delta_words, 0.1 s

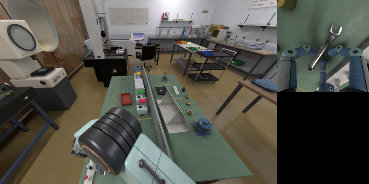R -206 718 204, 21 97 8, -98 22 -4, 30, tips 0 -23 133, 20 11 133, -20 12 133. Base. Camera 725, 0 62 79, 100 0 0

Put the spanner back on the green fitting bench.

R up 3 open 1t500499500i500500500m500500500
